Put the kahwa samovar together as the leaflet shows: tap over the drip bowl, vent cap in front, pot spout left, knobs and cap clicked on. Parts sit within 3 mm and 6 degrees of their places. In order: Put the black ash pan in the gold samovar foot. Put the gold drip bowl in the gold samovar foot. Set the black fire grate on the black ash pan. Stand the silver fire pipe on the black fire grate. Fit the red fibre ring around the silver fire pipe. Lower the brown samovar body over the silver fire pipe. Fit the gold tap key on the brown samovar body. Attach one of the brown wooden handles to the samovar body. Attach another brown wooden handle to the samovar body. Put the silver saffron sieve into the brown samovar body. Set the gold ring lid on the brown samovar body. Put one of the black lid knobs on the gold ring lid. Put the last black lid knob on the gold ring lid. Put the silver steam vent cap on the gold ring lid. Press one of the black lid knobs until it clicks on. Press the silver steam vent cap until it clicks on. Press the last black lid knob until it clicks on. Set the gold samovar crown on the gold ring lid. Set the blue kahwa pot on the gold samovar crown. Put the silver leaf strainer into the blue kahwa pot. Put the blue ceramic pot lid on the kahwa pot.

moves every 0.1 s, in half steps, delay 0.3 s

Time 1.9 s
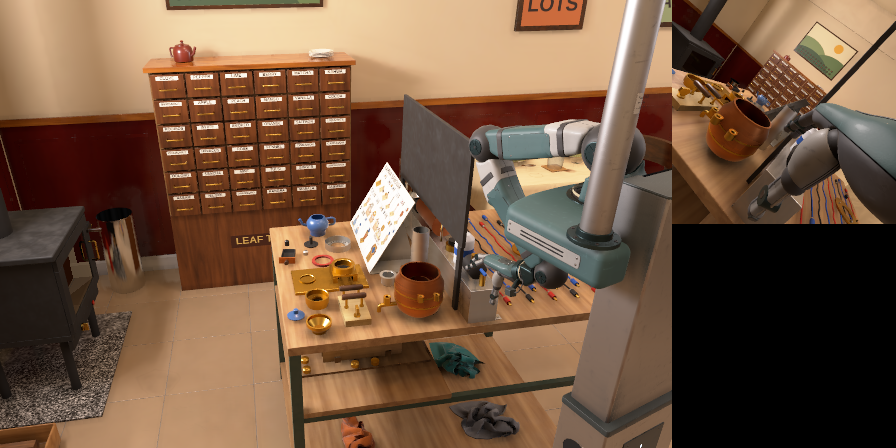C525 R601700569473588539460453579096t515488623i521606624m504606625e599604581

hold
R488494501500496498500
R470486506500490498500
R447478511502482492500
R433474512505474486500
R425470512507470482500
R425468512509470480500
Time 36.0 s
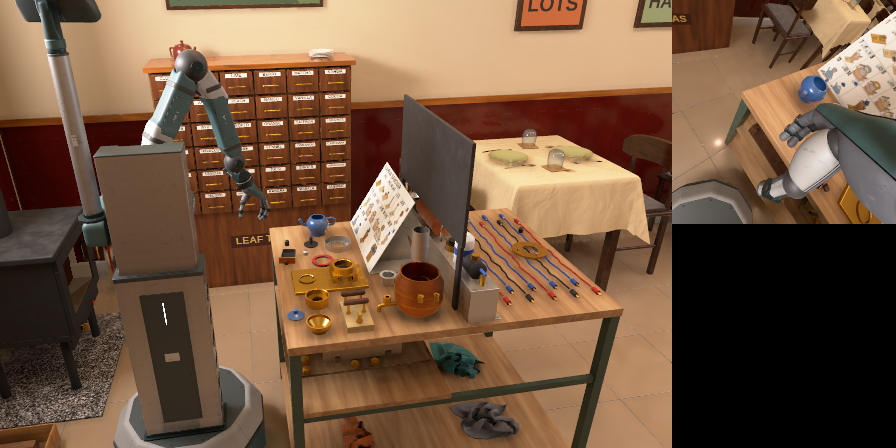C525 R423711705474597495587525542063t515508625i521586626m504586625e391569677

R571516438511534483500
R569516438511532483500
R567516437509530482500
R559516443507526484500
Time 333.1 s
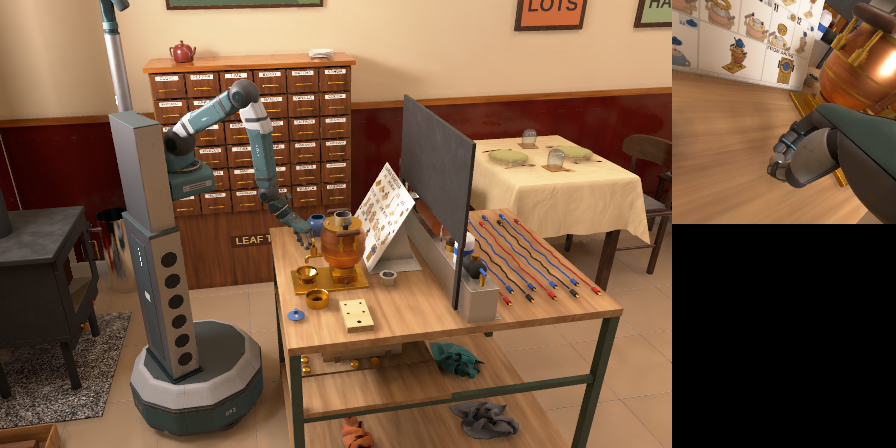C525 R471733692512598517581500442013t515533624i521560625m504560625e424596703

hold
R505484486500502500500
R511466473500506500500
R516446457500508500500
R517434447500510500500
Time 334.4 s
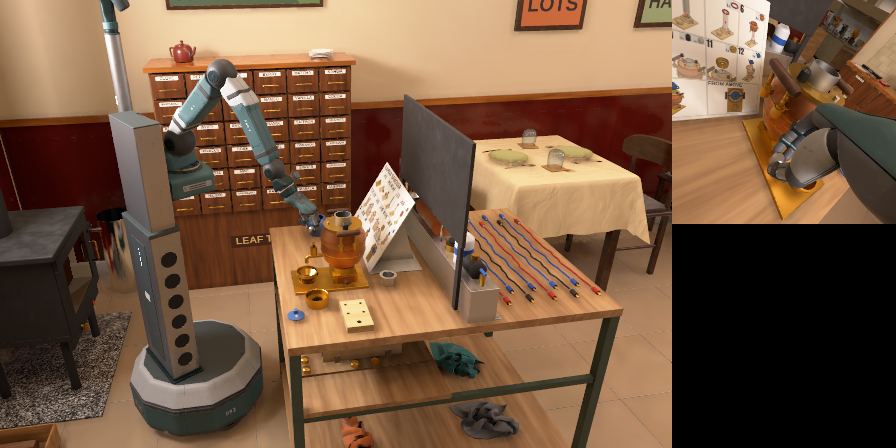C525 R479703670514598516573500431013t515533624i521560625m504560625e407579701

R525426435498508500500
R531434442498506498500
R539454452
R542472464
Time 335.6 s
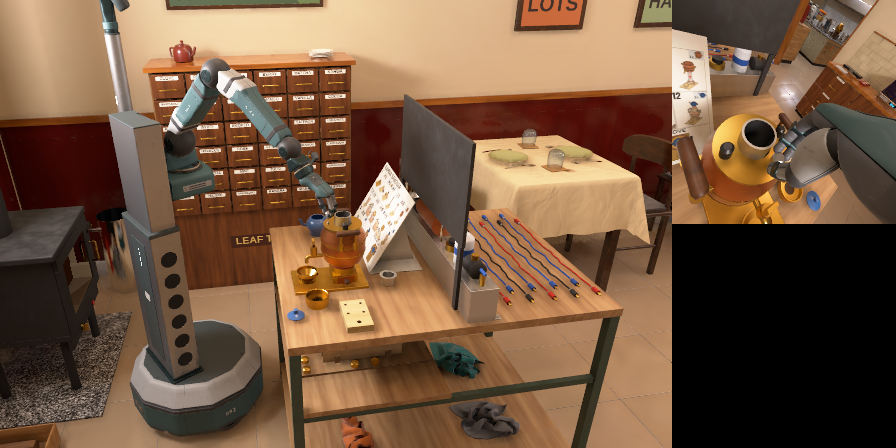C525 R493679646516598514566500425013t515533624i521560625m504560625e403578697

R498508500
R498510500
R498510500
R498510500
R498510500
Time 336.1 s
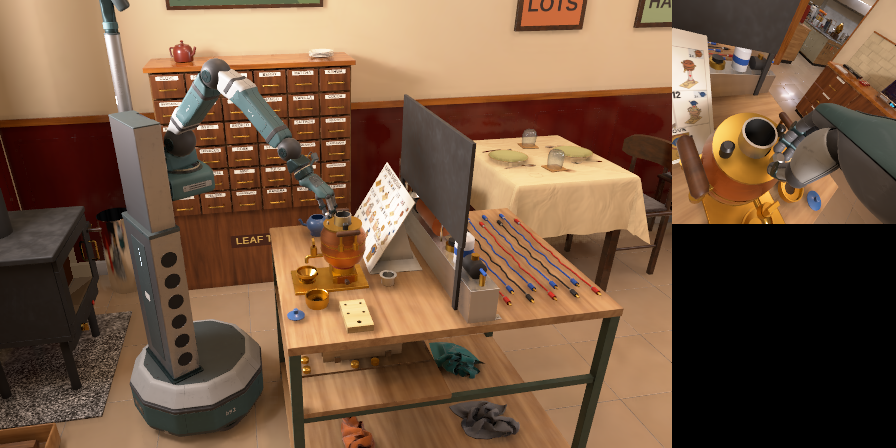C525 R493680646516598514566500425013t515533624i521560625m504560625e403578697

R498510498
R500512498
R500512500
R500510500
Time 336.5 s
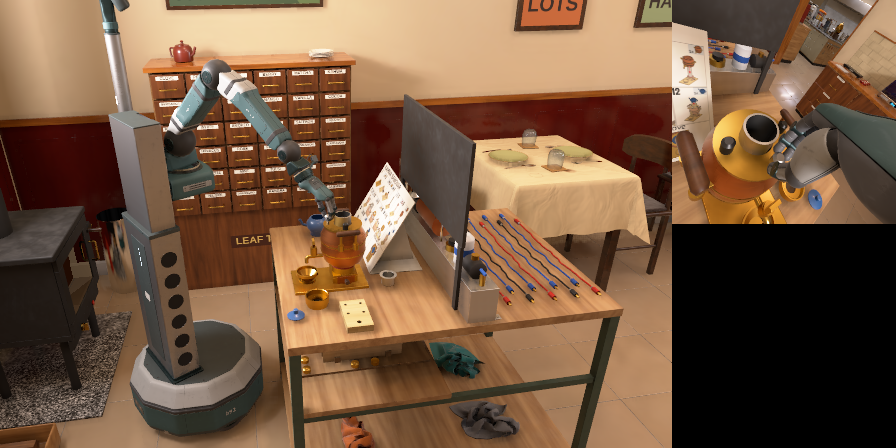C525 R493682646516598514566500425013t515533624i521560625m504560625e404579696

R500510500
R500508500
hold
Rt500503499i500498499
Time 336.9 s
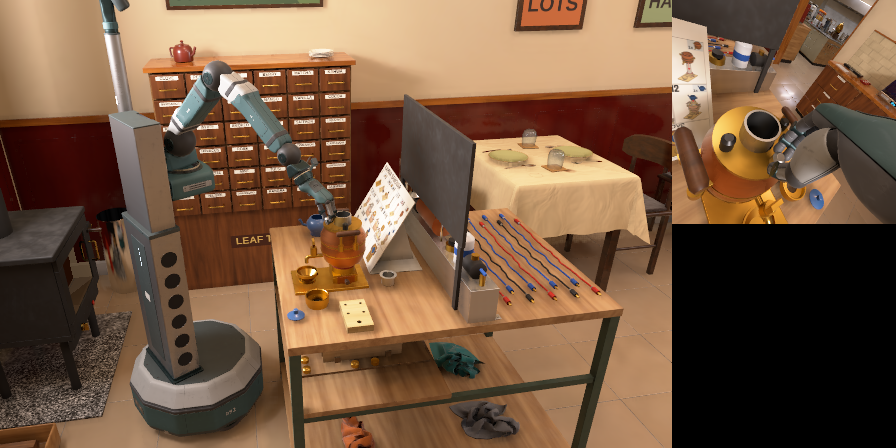C525 R493685646516598514566500425013t515533624i521560625m504560625e404580695

Rt500501500i500500501m500499500
Rt500498500i500502500m500502500
Rt500496500i500504500m500505500
Rt500496500i500504499m500505500
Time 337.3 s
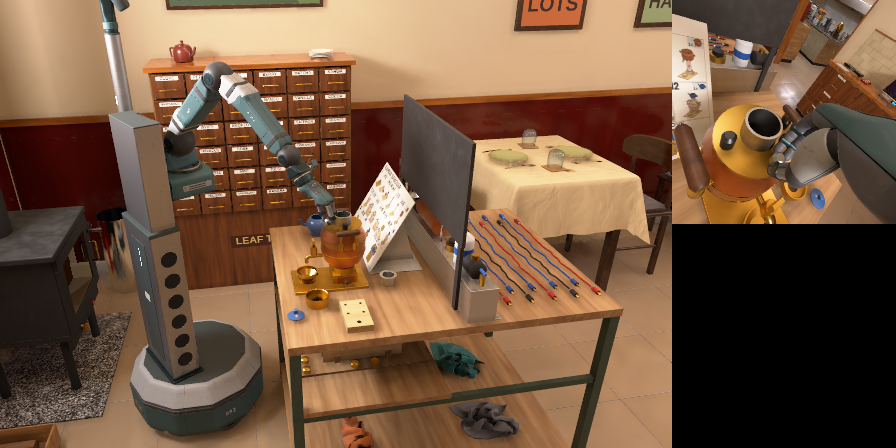C525 R493686646516598514566500425013t515532624i521561625m504560625e405580695

Rm500504500
Rt500498500i500502500m500503500
Ri500502500
Rt500499500
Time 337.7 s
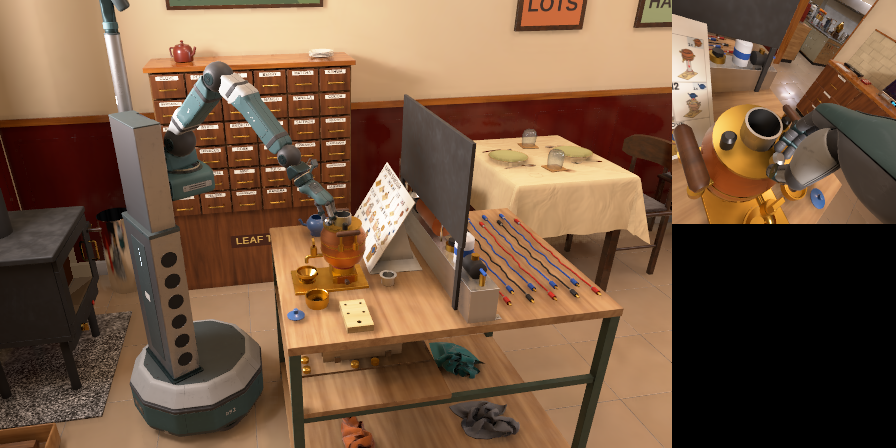C525 R493686646516598514566500425020t515529624i521564625m504564625e405580695

hold
Rm500501501
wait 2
R500486500
R498472500502502500500
R498464500
R498466500
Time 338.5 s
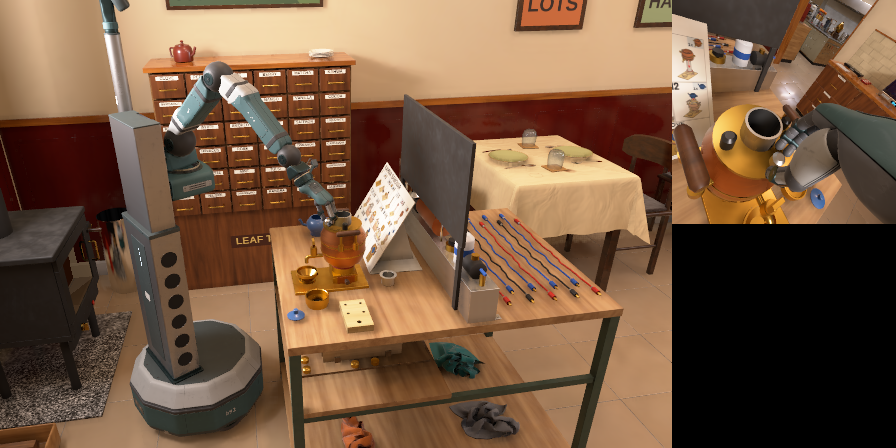C525 R493686646516598514566500425026t515527624i521567625m504568626e405580695

R500470500
R500476500
hold
hold
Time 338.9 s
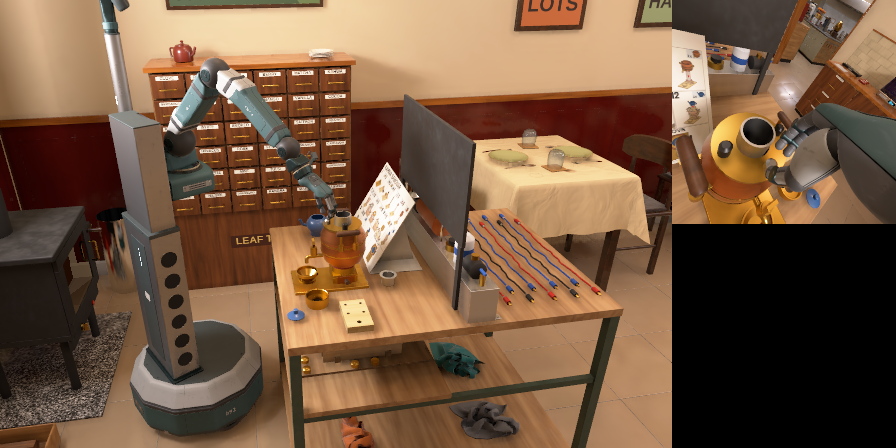C525 R493679646516598514565500424026t515527624i521567625m504568626e402578697

hold
Rt505501501i500505501m500501500
Rt529514497i502523501m500512503
Rt547533485i504550492m500544502
Rt545551468i505560480m500562492
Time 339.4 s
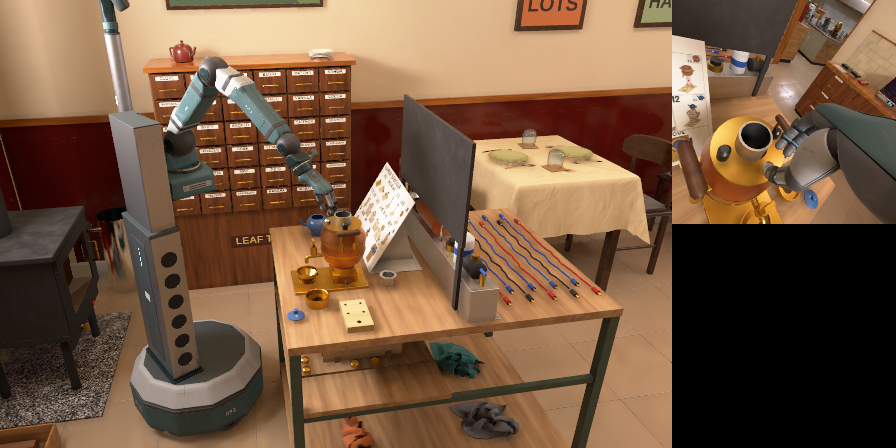C525 R493677646516598515565500424026t515527624i521567625m504568626e401577697

Rt519558457i504547476m500567474
Rt494548462
Rt486528478i500510491
Rt495509492i500502498m500504497
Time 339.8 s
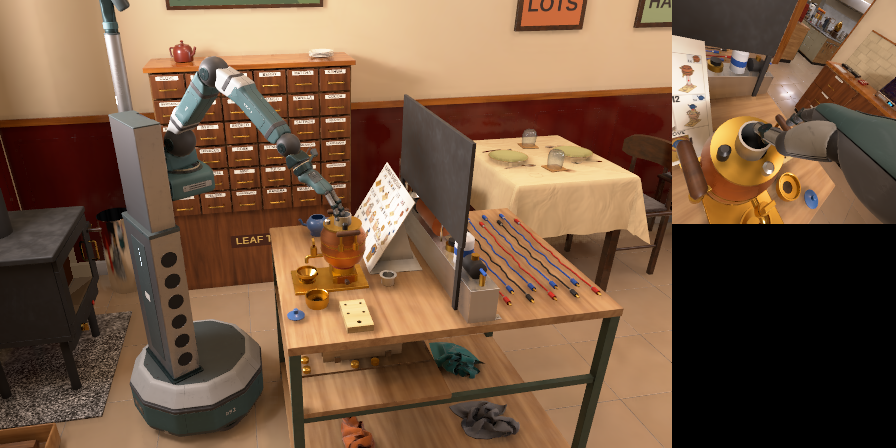C525 R493677646516598515565500424042t568566604i525624614m504621625e401577697

Rt496498505i501493506m500480514
Rt493489514i502482514m501423518
Rt484482517i502478516m501394480
Rt478480516i502483511m501418444
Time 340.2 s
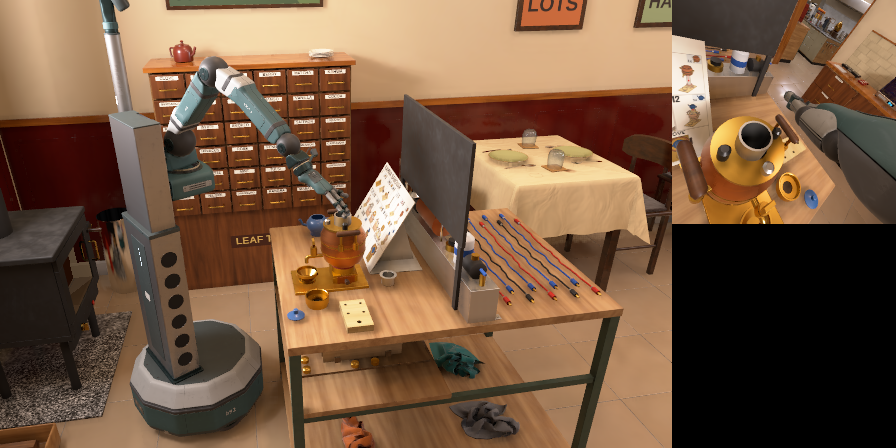C525 R493677646516598515565500424028t560602575i526639602m504650605e401577697

Rt482489505m501465448
Rt489494501i500492503
Rt496498500m500500493
Rt500497501m500501495
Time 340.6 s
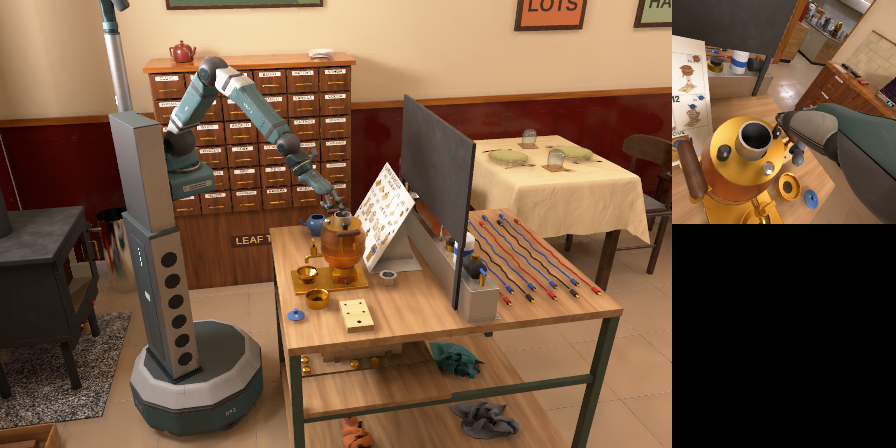C525 R493677646516598514565500424000t536582595i529616619m505539574e401577697

R500498500500498502500i500499501m500501495
R500496498498494506500m500501497
R502492494499490512500t499499500
R502490492499488518500
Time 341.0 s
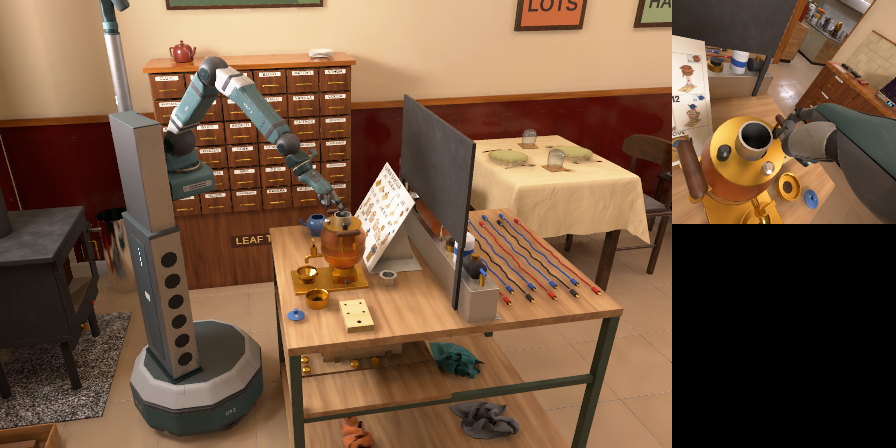C525 R493677646516598515565501424000t533580594i529610621m506540566e401577697

R504488492501486520500
R502490492501484522500
R502488492501482522500
R503488490501482520500
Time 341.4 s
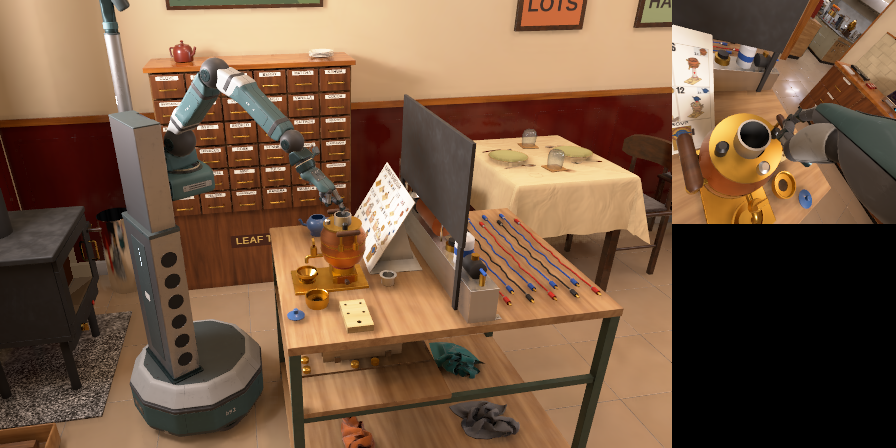C525 R493675644504599515571508430000t533578595i529610621m505540564e403578696

R505488490503484520500
R503490490503484520500
R502498492503484518500
R502512496501488512500
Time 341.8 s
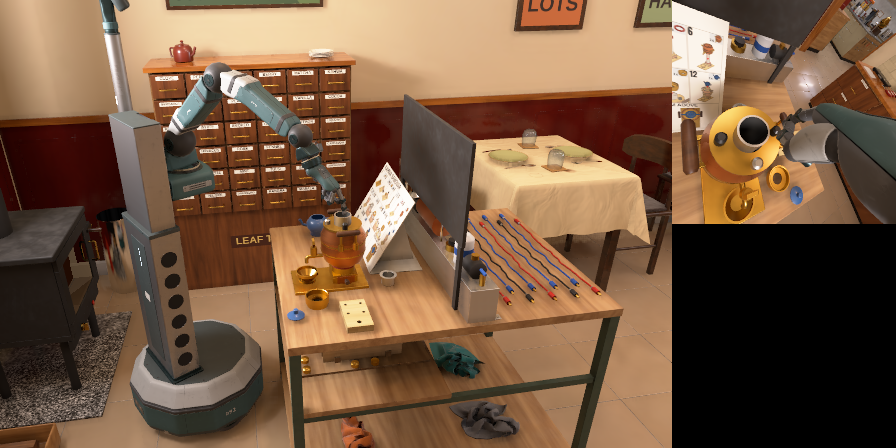C525 R493672643489598515577518439000t532578595i529610621m505540564e405581695

R502524498502492508500
R500528498
R498524500
R496518500
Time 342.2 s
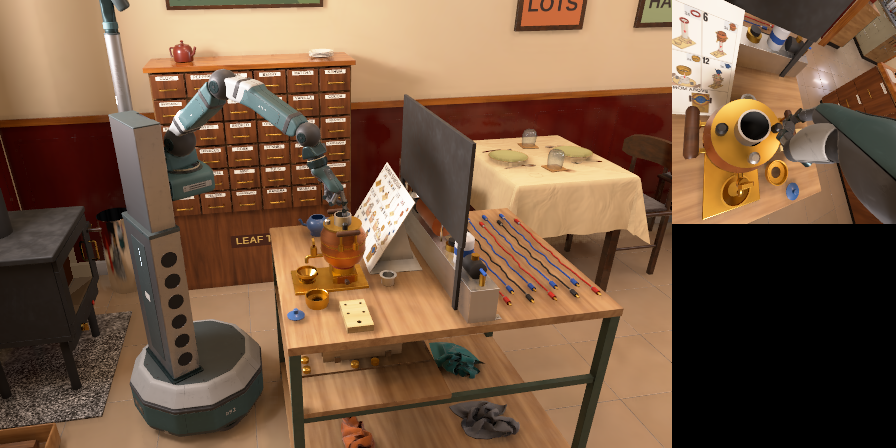C525 R493673641477596516580528447000t532578595i529610621m505540564e409586692

R496512502502500502500
R496510502
R496514504504500504500
R496520504504500506500
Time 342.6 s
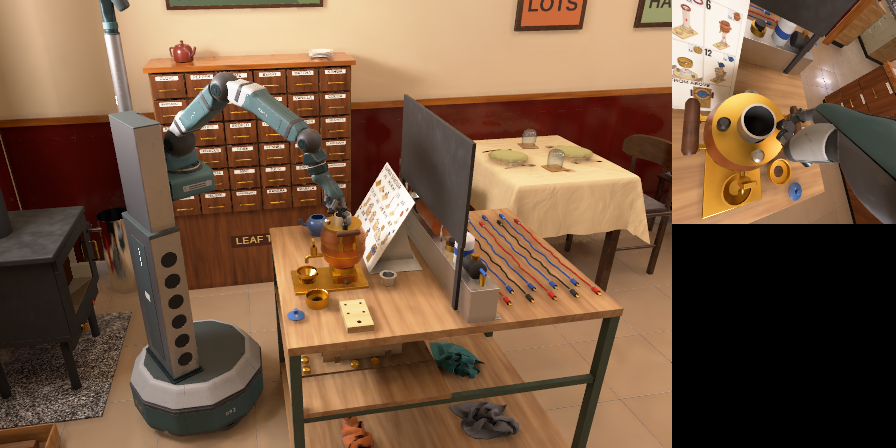C525 R492678641475596516580529448000t532578595i529610621m505540564e411588691

R496524504506500508500i500498501
R496528504
R494528504505500510500i501496501
R494528504
